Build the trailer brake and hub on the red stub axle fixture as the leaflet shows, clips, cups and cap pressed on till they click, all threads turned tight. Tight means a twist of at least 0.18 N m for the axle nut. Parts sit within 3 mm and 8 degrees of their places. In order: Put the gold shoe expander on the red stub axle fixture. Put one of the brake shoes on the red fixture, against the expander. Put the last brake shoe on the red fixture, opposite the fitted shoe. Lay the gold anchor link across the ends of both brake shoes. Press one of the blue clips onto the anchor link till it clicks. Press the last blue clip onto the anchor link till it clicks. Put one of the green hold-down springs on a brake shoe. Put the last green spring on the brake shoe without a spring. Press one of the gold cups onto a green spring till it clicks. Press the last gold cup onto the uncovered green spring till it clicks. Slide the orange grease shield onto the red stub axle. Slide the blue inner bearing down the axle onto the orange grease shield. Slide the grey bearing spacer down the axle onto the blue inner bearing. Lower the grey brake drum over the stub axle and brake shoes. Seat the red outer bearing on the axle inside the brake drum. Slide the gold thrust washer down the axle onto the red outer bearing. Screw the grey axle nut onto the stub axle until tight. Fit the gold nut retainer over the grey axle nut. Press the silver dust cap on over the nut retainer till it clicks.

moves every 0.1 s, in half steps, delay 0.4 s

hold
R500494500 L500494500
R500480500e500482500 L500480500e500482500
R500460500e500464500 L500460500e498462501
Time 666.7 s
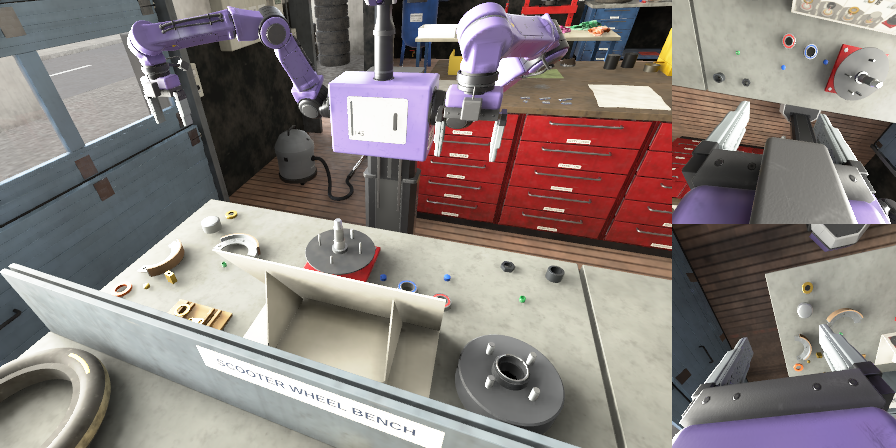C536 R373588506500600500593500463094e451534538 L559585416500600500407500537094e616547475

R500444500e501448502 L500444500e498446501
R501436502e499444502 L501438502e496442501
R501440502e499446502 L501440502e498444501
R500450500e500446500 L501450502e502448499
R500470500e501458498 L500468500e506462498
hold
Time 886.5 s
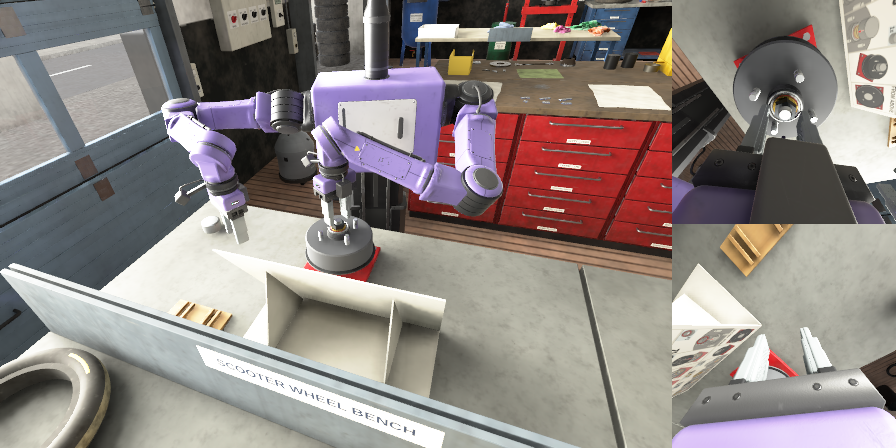C536 R431631419500600500437500578045e388579491 L492632435500600500421500439042e569607417

L506486554500458500500
L504492534500474500500
L502496516
hold
hold
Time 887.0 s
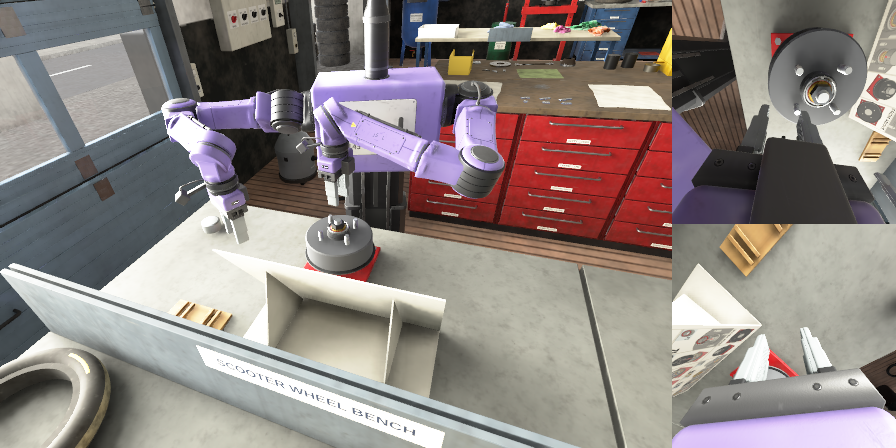C536 R431631419500600500437500578045e388579491 L493627451500600500453500412042e566592414

hold
B497500496
B490500483
B479501463
R498498508 B469502440
R496496512498502500500 B462503425
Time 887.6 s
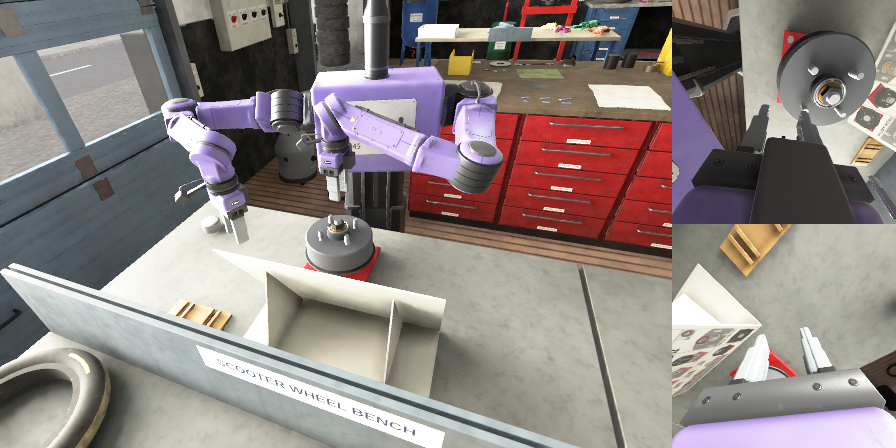C536 R431631419500600500437500578045e388579491 L493626453500600500457500410042e565590414

L497498512 B459504420
R499498506 B461504424
B466503436
R505500495 B476502454
R504500491 B487502475
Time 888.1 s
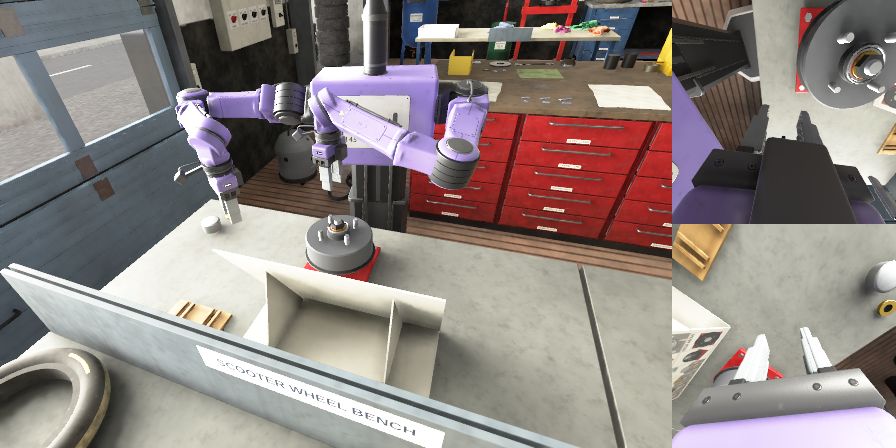C536 R419631451500600500451500587045e389579529 L487626474500600500443500418042e551590423

hold
R499504490 L499500490
R500502492 L500500492
hold
hold
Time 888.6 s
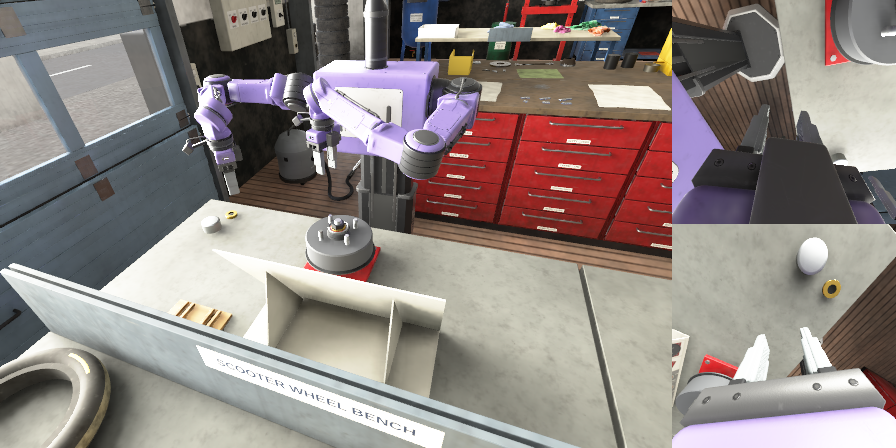C536 R414630477500600499464501593045e395580557 L484626490500600499432499426042e541590431

hold
hold
hold
hold
hold
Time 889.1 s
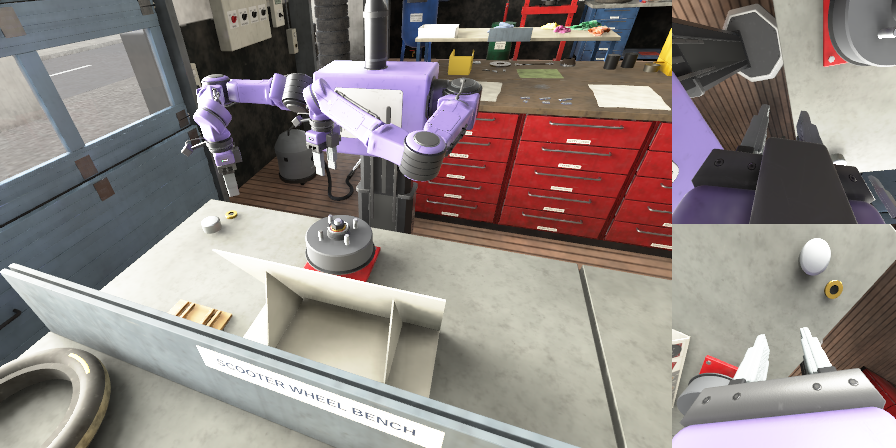C536 R414630475500600500464500593045e395579556 L484626489500600500433500426042e541590431

hold
R493510512500506500513 L512500490500492500500 B500500500
R483522526500514500500 L523502474500484500500
R468546552500526500500 L546504446500468500500
R456562574500538500500 L565504426500456500500
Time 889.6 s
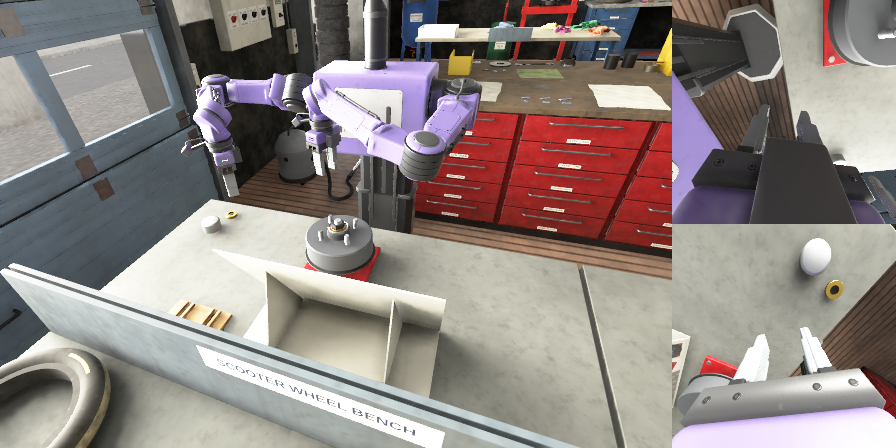C536 R414631475500600500464500593045e395579556 L484626489500600500433500426042e541590431

R446578590500546500500 L583504408500444500500e623492452
R444582597500550500500 L589504402500440500500e638494458
R443582595501550502500 L593506399500436500500e646496470
R447578587502548501500 L592506397499436498500e647496483
R460568562502534501500 L594506396499436498500e649494497
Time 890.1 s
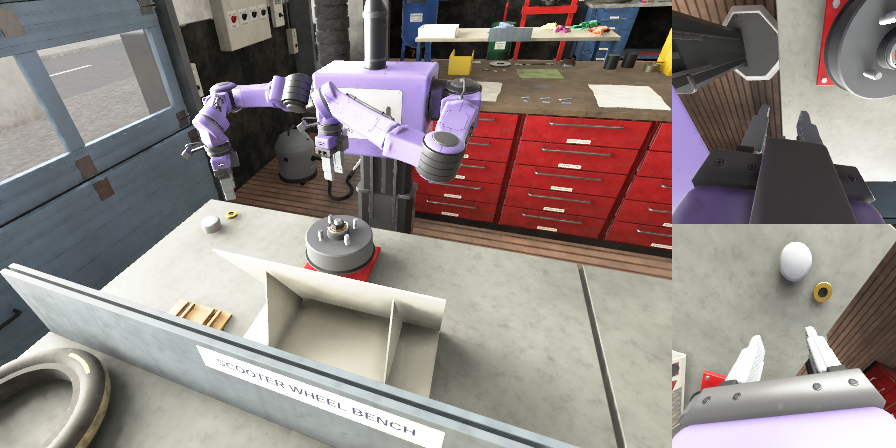C536 R407640485500600499482501598058e400592569 L493627478500600500451500413042e556589424

R478558538 L594506396499436498500
R492536515 L594508396499436498500
R497518505 L593508394499436498500
L591506395500436500500e630496542
L592506397500438500500e624498550
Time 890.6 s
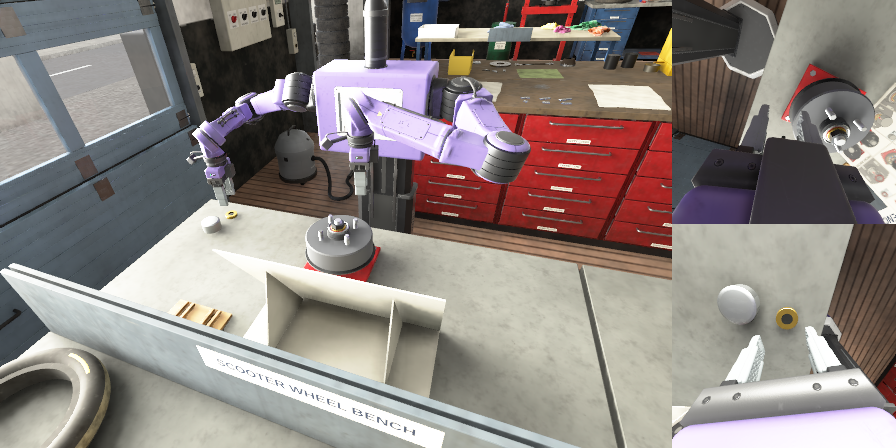C536 R398655501500600500511500599058e414604584 L513628457500600500495500400042e587588420

L592506397500438500500e613498556
L592506397499438498500e597492556
L590506397499438498500e581488555
L586506405499442498500e570490552
L569504423499452498500e547492538
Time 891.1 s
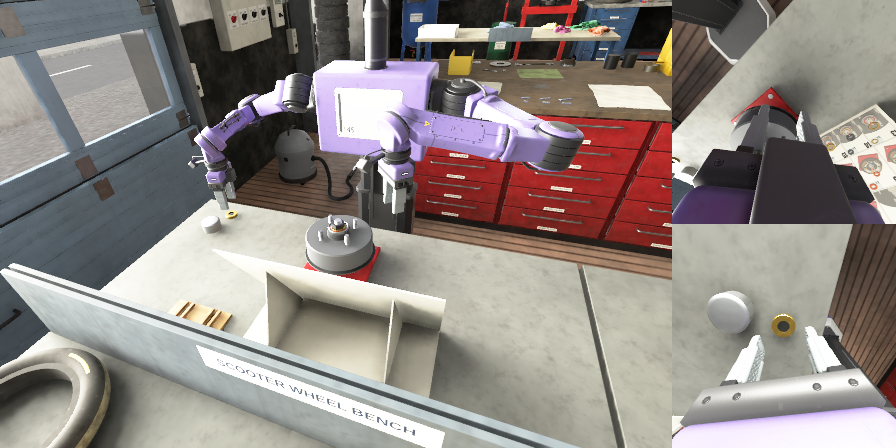C536 R397658502500600500511500599058e414606584 L532629435499600500539501408042e615587429

L550502445499466498500
L526502469499480498500
hold
hold
hold
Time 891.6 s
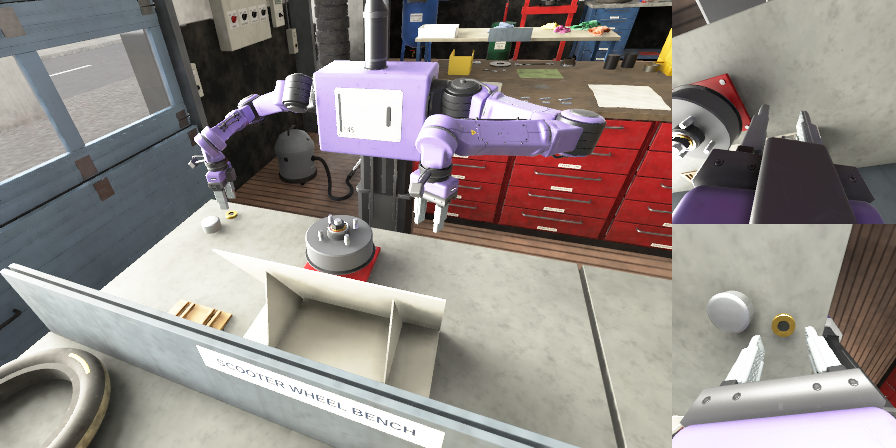C536 R398658502500600500511500599058e414605584 L547630418500600501570500428042e627586438

R500500500
R500502500
R500514500
R498528499
R498548499
R498558499
R500556500e506516498
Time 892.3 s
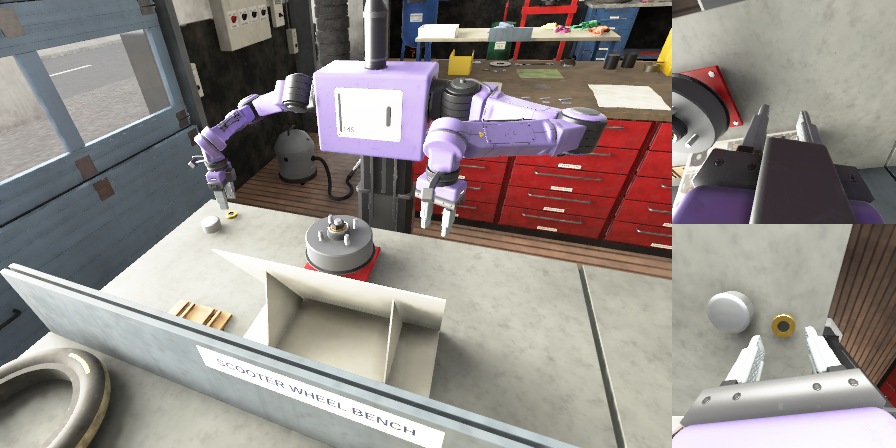C536 R397658502500600500511500599058e414605584 L549631415501600500574500433042e629585439

R500544500
R500526500
hold
R500504500
R500500500498500501460
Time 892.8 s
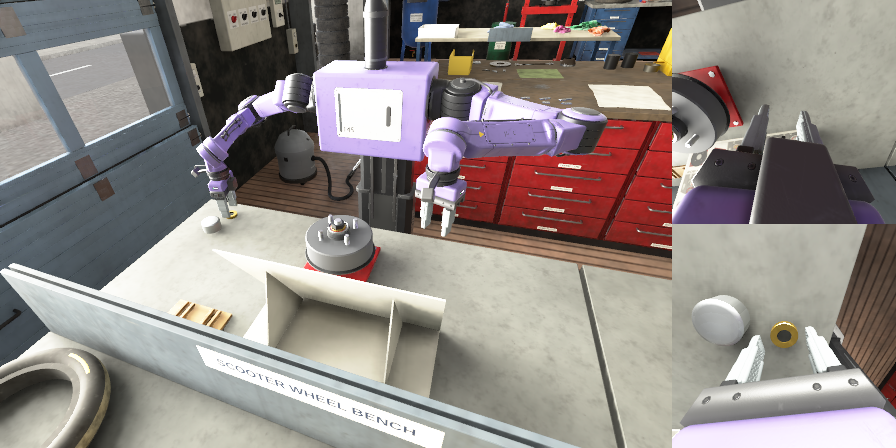C536 R397668502500600500511500599058e415608583 L549631415501600500574500433042e629585439

R500500500500500500460
R500500500500500500460
hold
hold
hold
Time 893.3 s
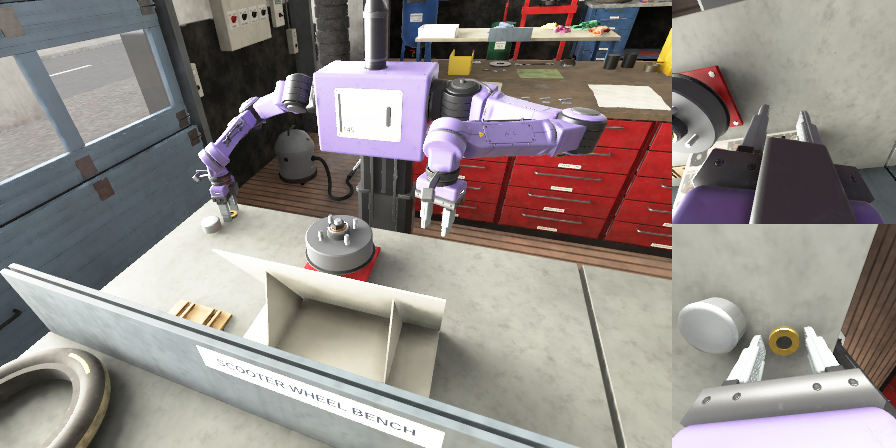C536 R397670502500600500511500599041e415608583 L549631415501600500574500433042e629585439

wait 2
R500484500
R502464499
R508432493e492484500
R523414485e483478493
R552418463
R581438442
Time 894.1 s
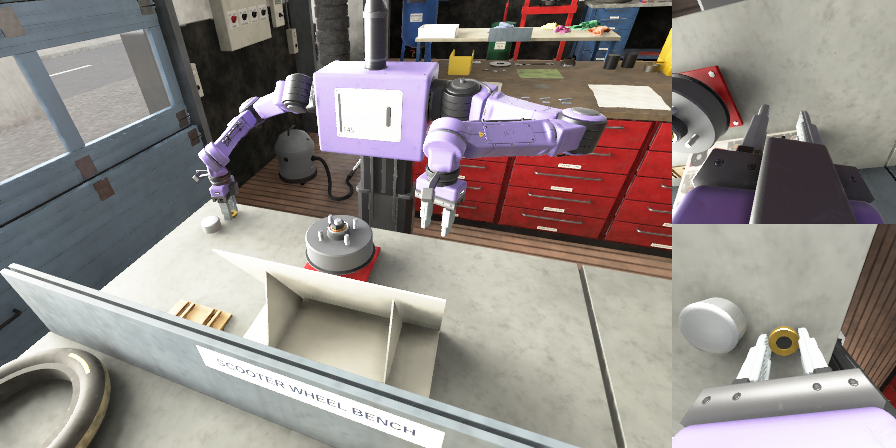C536 R397669502500600500511500599040e415608583 L549631415501600500574500433042e629585439

R601458426
R607466419
R610468421
R610468423
R610466423
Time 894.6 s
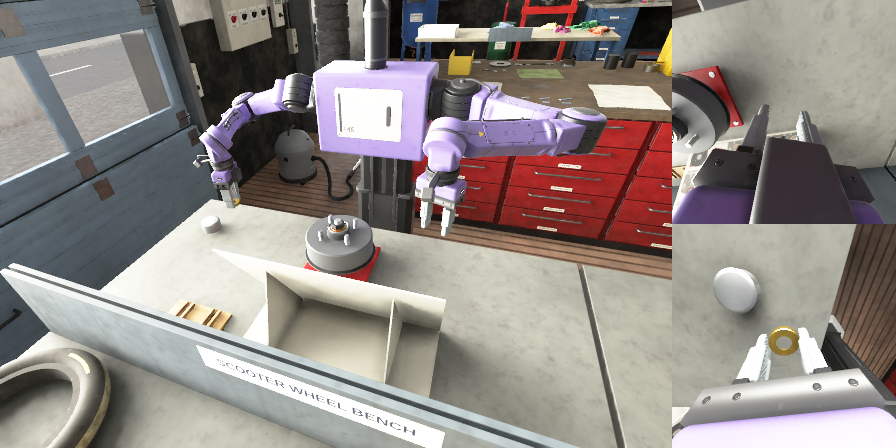C536 R408654494499600500511500599040e406599577 L549631415501600500574500433042e629585439

R610466421
R610466421
R611466418
R611468418
R611466418e548422354
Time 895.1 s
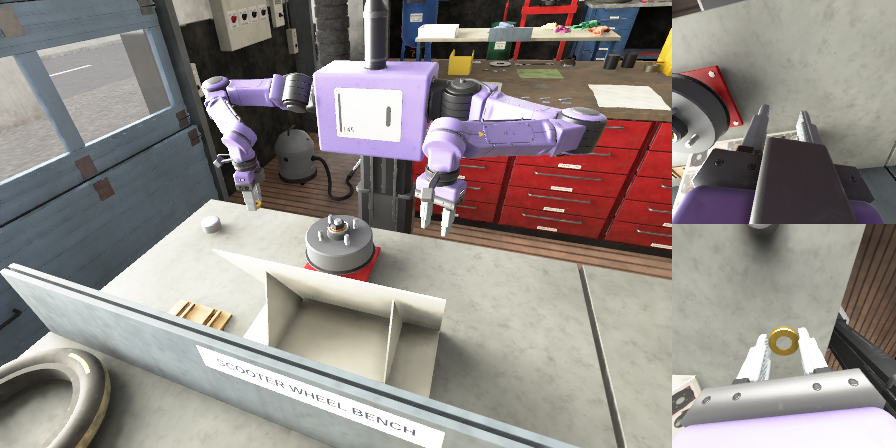C536 R428647479499600501511499599040e395582557 L549631415501600500574500433042e629585439

R612466420e559438363
R612466420e566452373
R612466420e573456384
R611466418e580468390
R611466418e584474399
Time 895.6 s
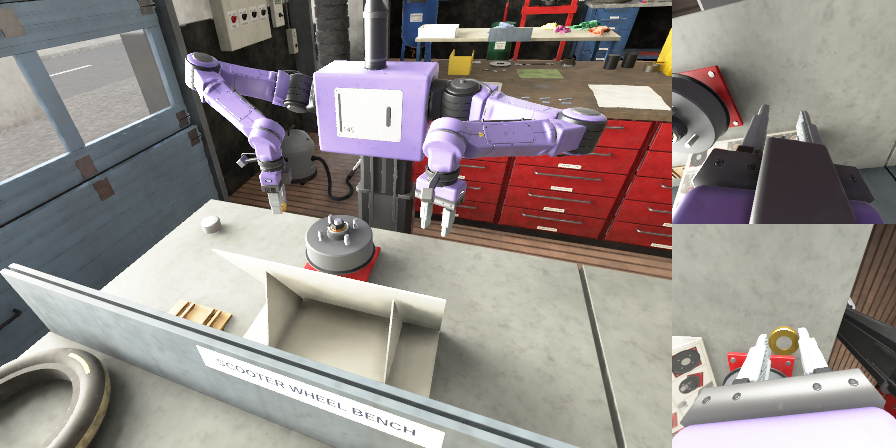C536 R453640461499600501511499599040e400555518 L549631415501600500574500433042e629585439

R611466418e587482409
R609466419498498499500e590488416
R602470423
R578482441
R551498462
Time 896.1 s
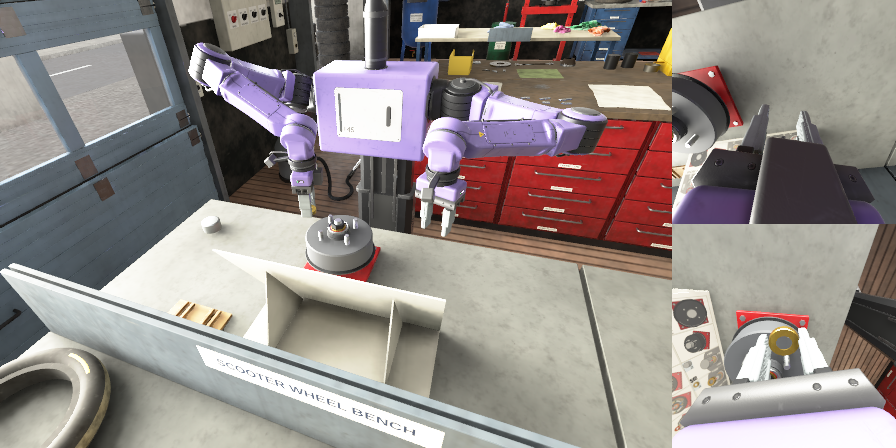C536 R474634446499600501511499599040e413549498 L549631415501600500574500433042e629585439

R525504480
R508504491
hold
hold
hold
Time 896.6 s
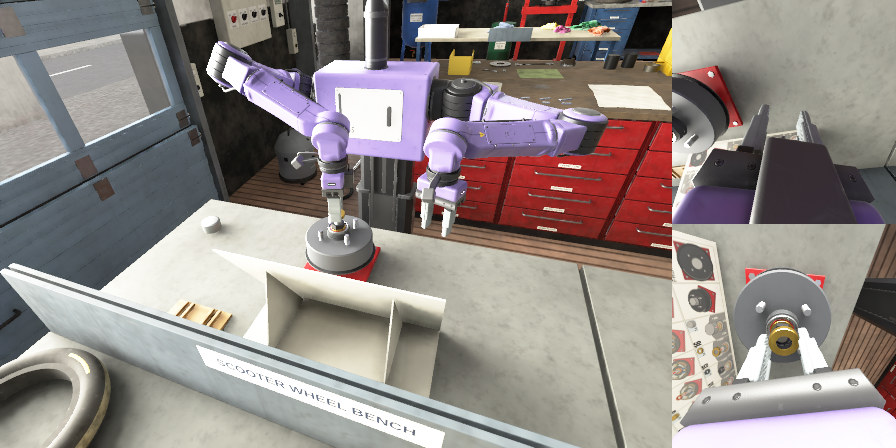C536 R492630434499600501510500599040e430547484 L550631415501600500574500433042e629585439

R498502499
R494506502
R494510502
R496514501
R498518501
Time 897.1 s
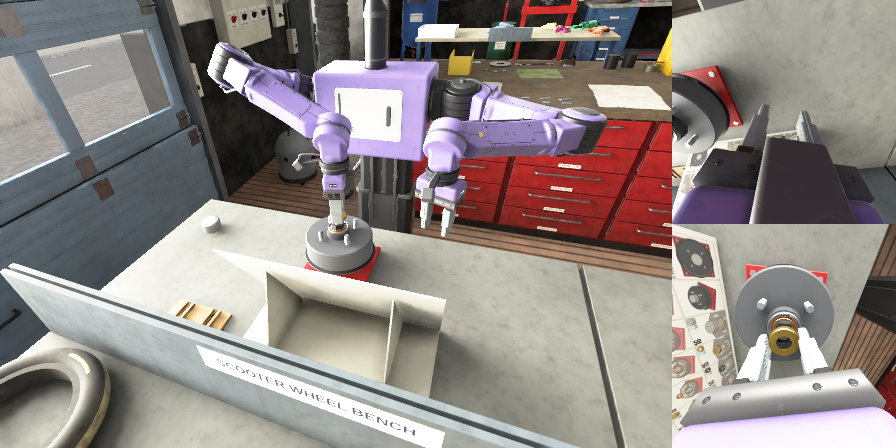C536 R492630433500600500510500599040e431548483 L550631415501600500574500433042e629585439

R500522500
R500522500
R500520500
R500514500
hold
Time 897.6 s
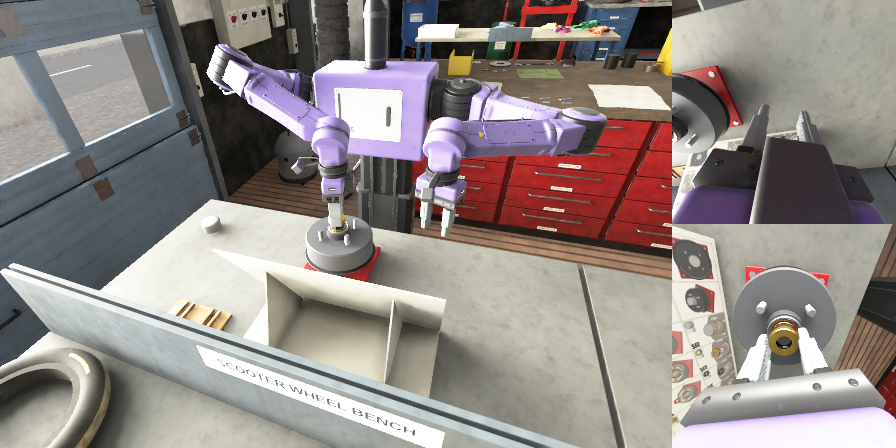C536 R491633433500600500511500599040e431548483 L549631415501600500574500433042e629585439

hold
hold
R500500500500500500511
hold
hold
hold
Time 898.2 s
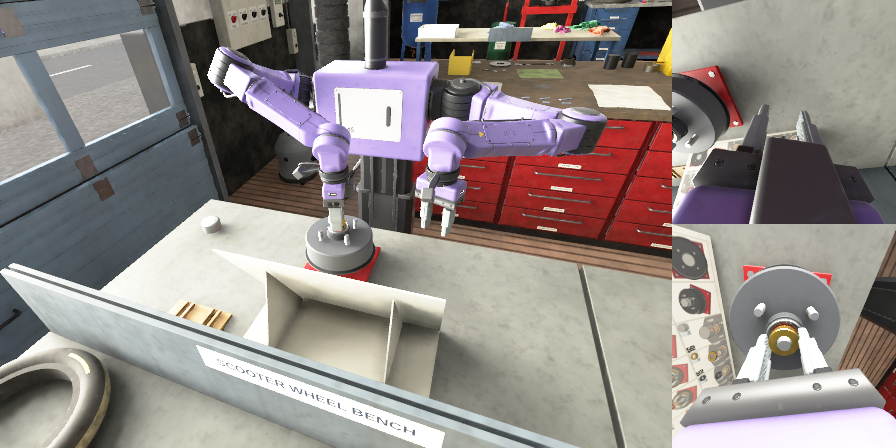C536 R491636433500600500510500599040e431550482 L549631415501600500574500433042e629585439

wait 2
R500492500
R501476502e494496506
R493454504
R478434511
R451442523
R418472539
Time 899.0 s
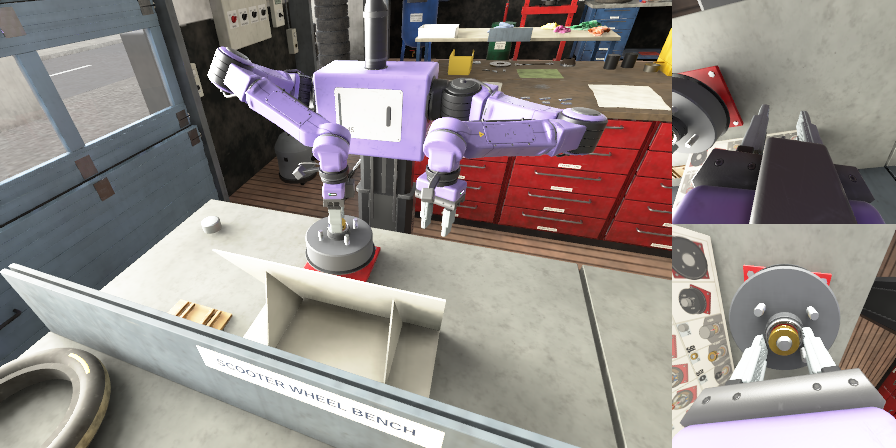C536 R491636433500600500510500599051e431550482 L549631415501600500574500433042e629585439

R393506553500502500529e414508574
R380526559e406522583
R376532560e408532589 L498498501
R376532560e416534594
R378532560e422540601
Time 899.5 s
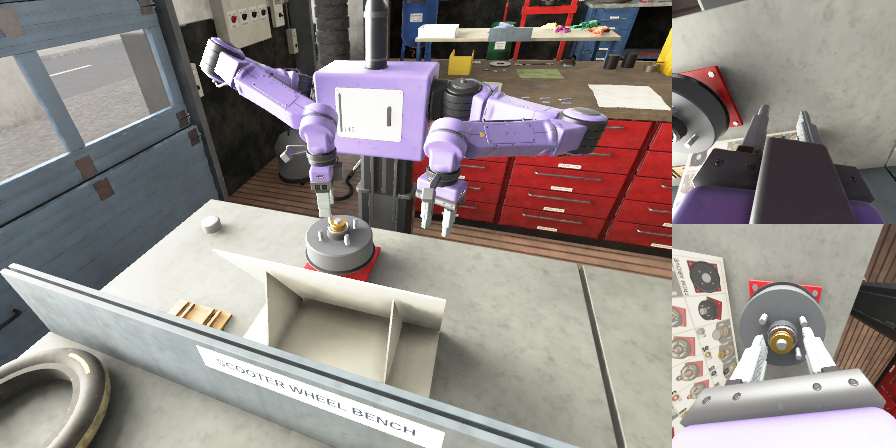C536 R483626437500600500511500599051e425545489 L550631415500600500574500433042e629585439

R379532562e430544607
R378532560e437550611
R376532560e447558614
R376532560
R376534560
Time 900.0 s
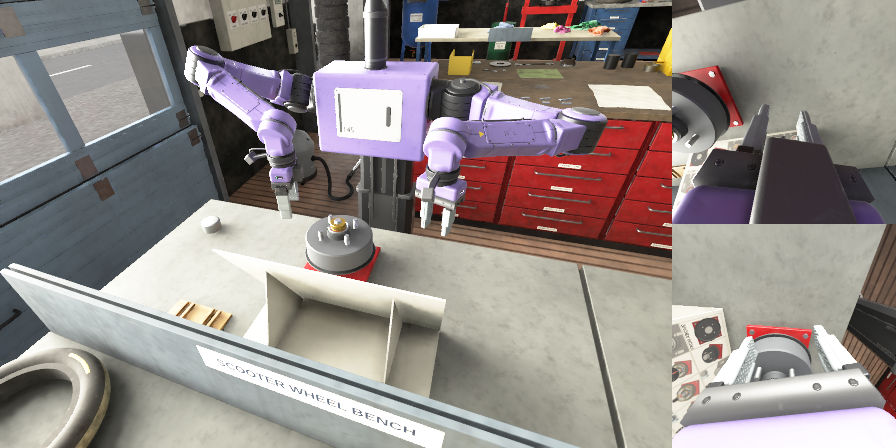C536 R457632450500600499511501599080e406551508 L549631415500600500574500433042e629585439

R376532560
R378532560
R376532560
R376532560
R374532561
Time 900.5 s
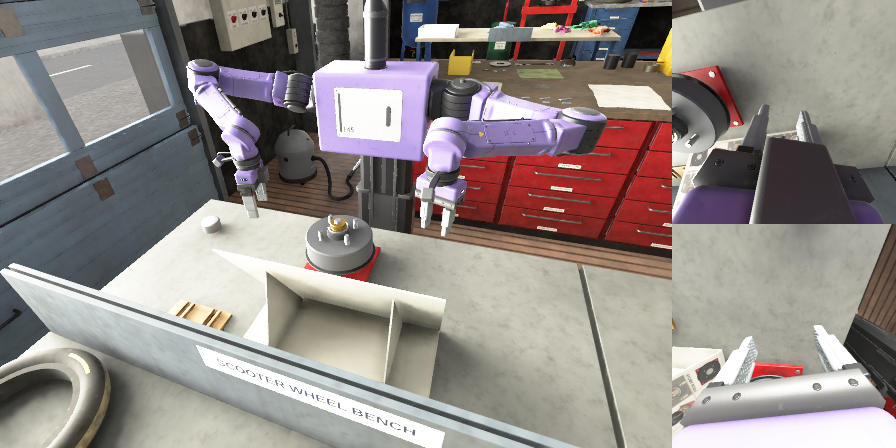C536 R429639463501600499511501599080e394566538 L549631415501600500574500433042e629585439

R376534560
R376534560
R380534559
R400534549
R433538533
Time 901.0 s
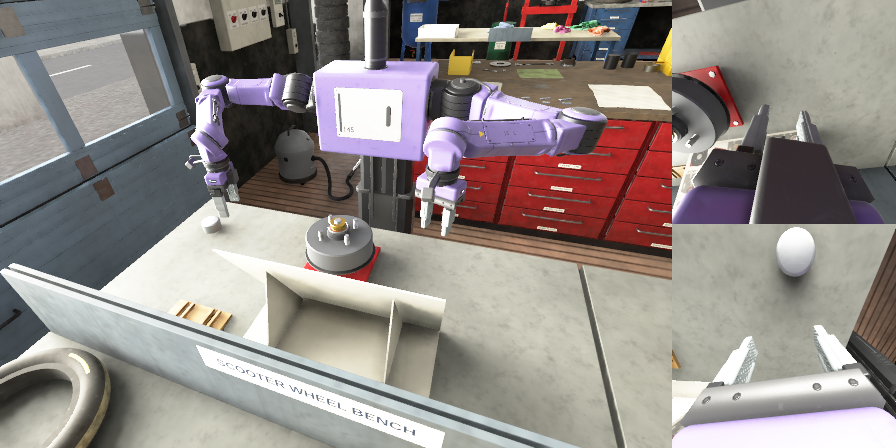C536 R404646476501600499511501599080e395583559 L549630415501600500574500433042e629585439

R465534517
hold
R496510501
hold
hold
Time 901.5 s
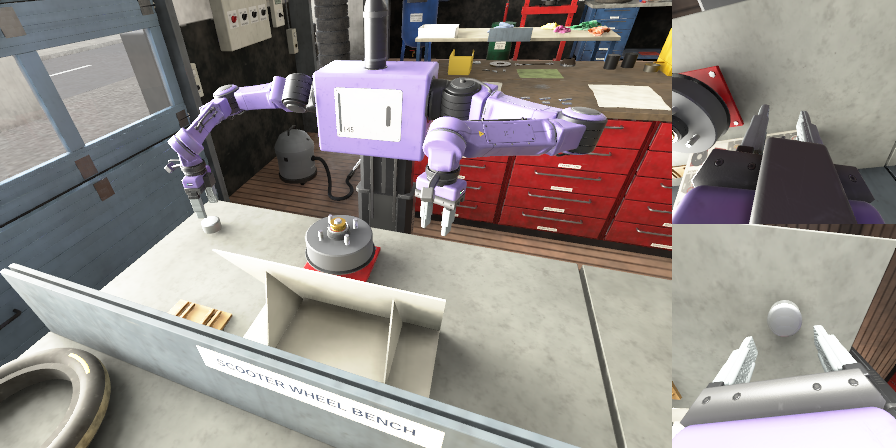C536 R386653484501600499511501599080e399591567 L549630415501600500574500433042e629585439

hold
R498514501
R498530501
R498548501
R498556501
R500554500
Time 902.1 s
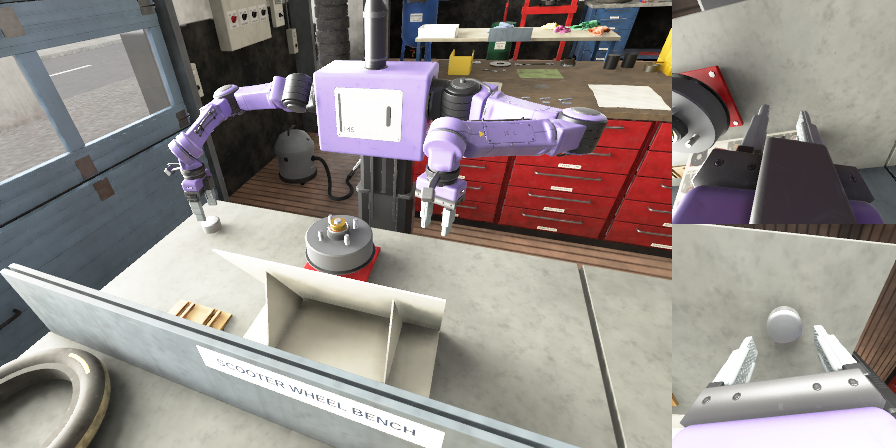C536 R385655485500600500511500599080e399591567 L549630415501600500574500433042e629585439

R500546500
R500528500
hold
R500502500500500500500
R500500500500500500460
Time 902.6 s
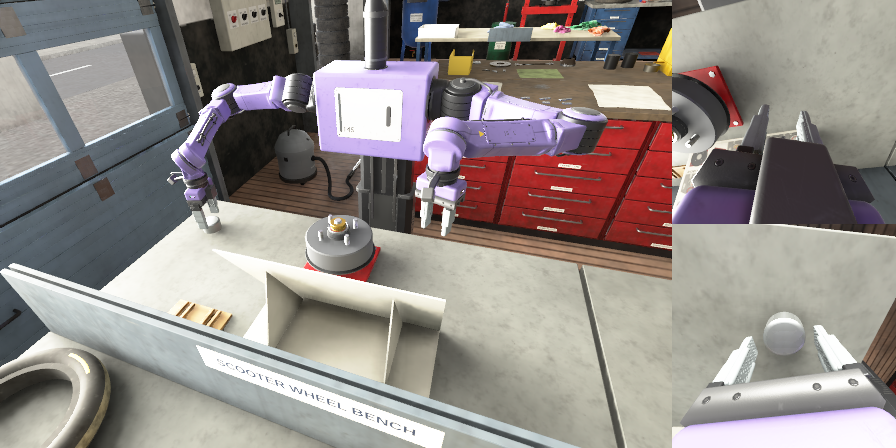C536 R385663485500600500511500599080e398590566 L549631415501600500574500433042e629585439

R500500500500500500460
R500500500500500500460
R500500500500500500490
R500500500500500500490
R500500500500500500490
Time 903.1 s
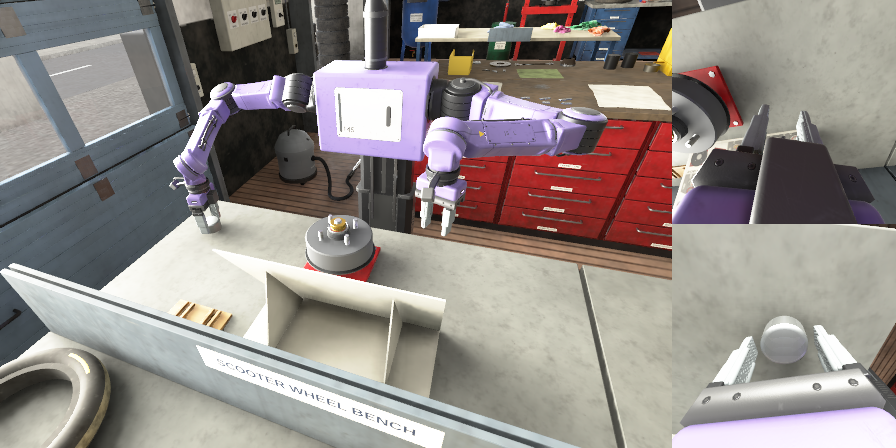C536 R385667485500600500511500599075e398589565 L549631415501600500574500433042e629585439

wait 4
R500484500
R506466498
R531444484
R564434470
R595436455
R613442447
R621450443
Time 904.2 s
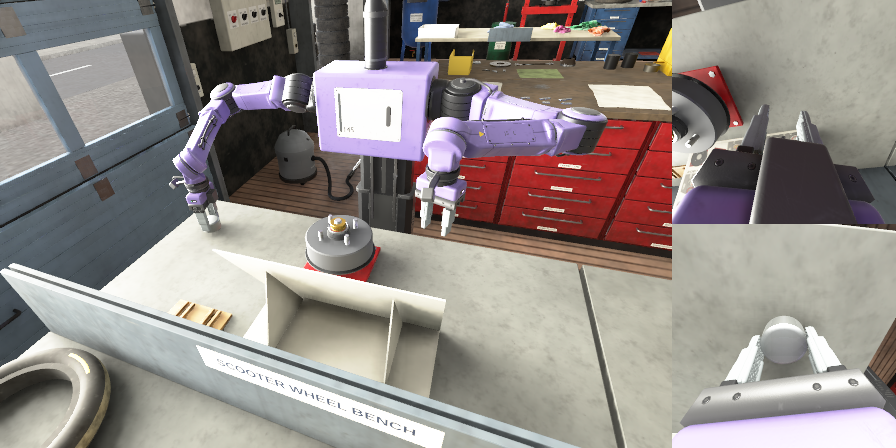C536 R385665485500600500511500599059e398590565 L549631415501600500574500433042e629585439

R622452442
R622452442
R622450442e493418400
R622450440e504418388
R624450440e513422385
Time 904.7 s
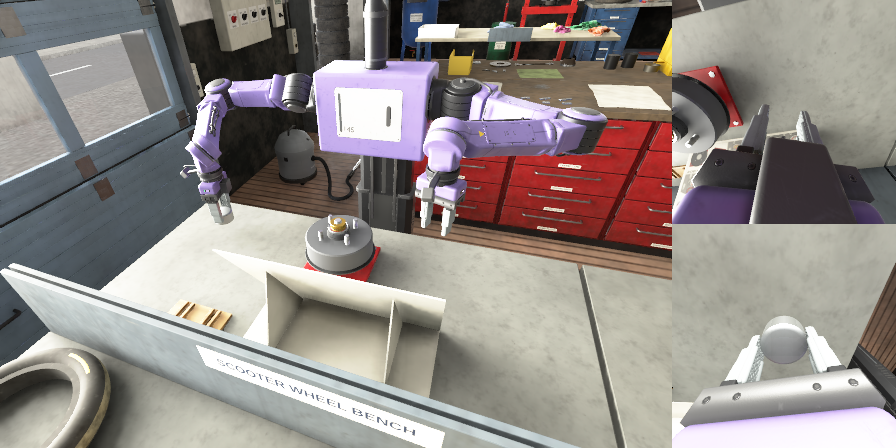C536 R403653476499600500511500599059e395583558 L549631415501600500574500433042e629585439

R624452439
R624452441
R624452441
R624450440e556436389
R624450440e564444395
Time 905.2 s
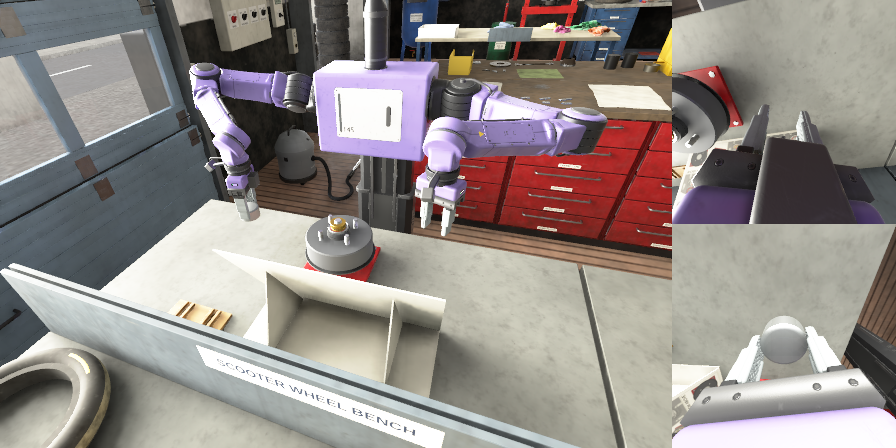C536 R431641463499600500511500599059e395562532 L549630415501600500574500433042e629585439

R623450438e570452399
R624450440e578456405
R624450440e583462410
R624450440e590466416
R622454440e592474424
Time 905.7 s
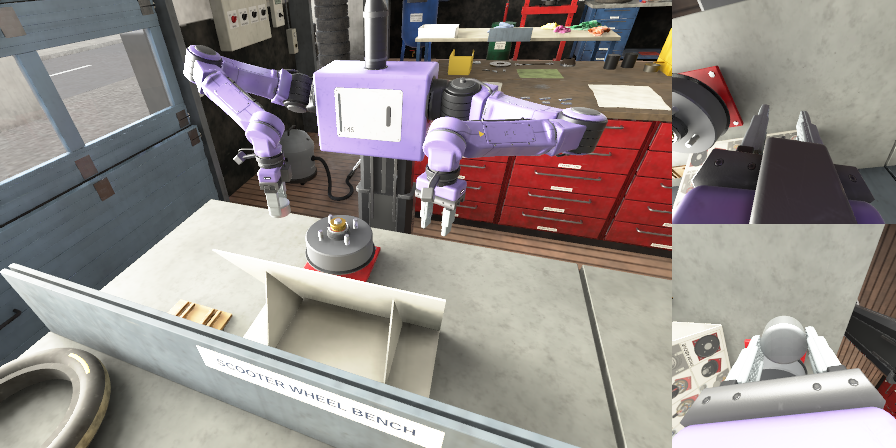C536 R456632451499600500511500599059e407549509 L549631415501600500574500433042e629585439

R611476445e587486430
R594502453e575502438
R562526469
R530538482
R508532493
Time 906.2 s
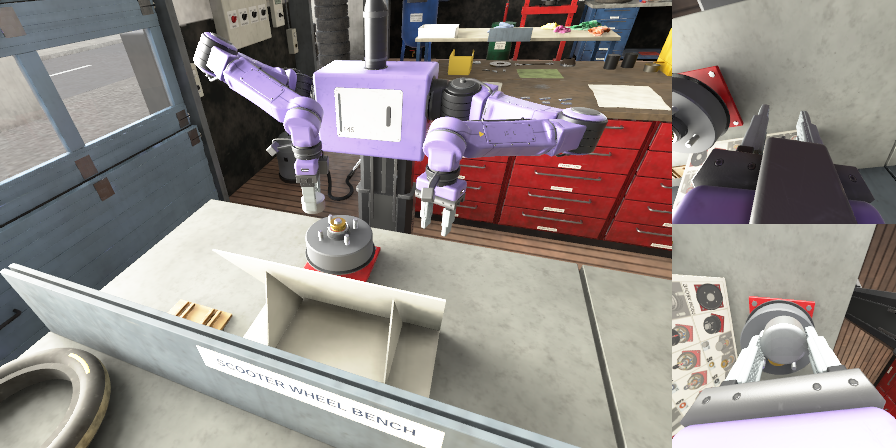C536 R479622439499600500511500599059e421542494 L549631415501600500574500433042e629585439

hold
hold
hold
hold
R500508500
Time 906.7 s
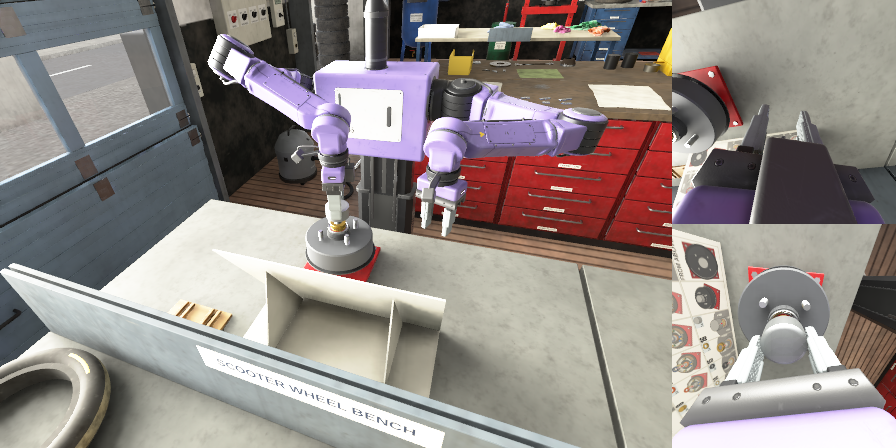C536 R492627433500600500511500599059e432544485 L550631415501600500574500433042e629585439

R498518501
R498530501
R498534501
R500538500
R501538502
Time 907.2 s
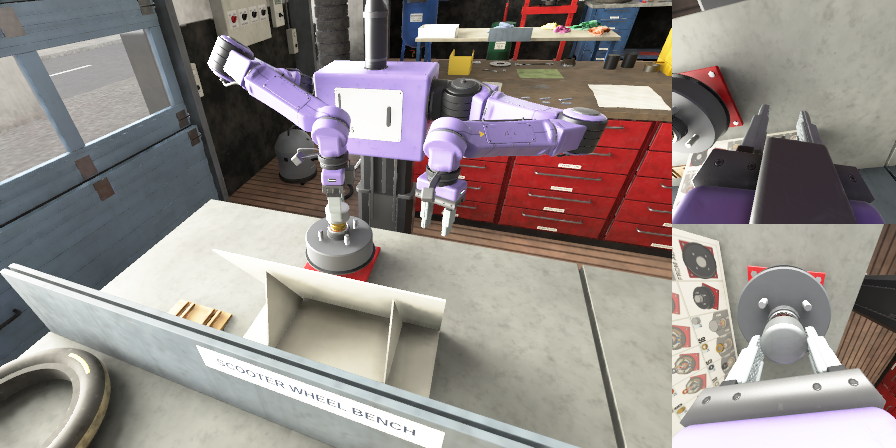C536 R492627433500600500511500599059e432544485 L550631415501600500574500433042e629585439

R501538502e498522488
R500532500
R500526500
hold
hold
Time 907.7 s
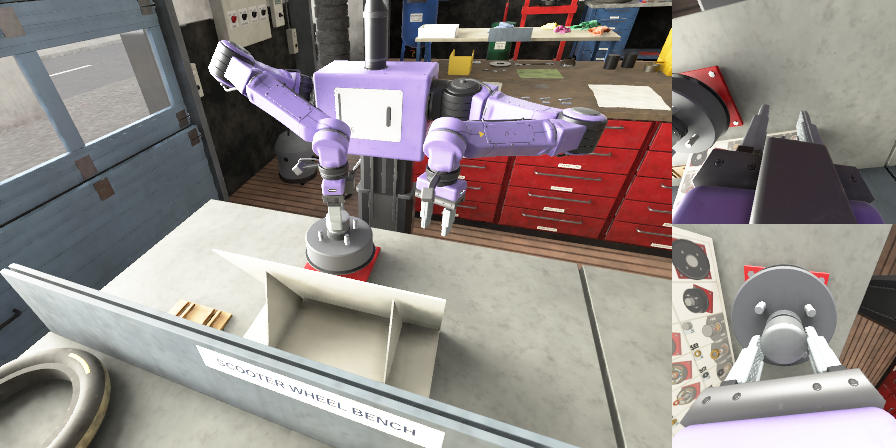C536 R492634433500600500511500599059e432547483 L550631415501600500574500433042e629585439

hold
hold
R501522502502498499513
hold
hold
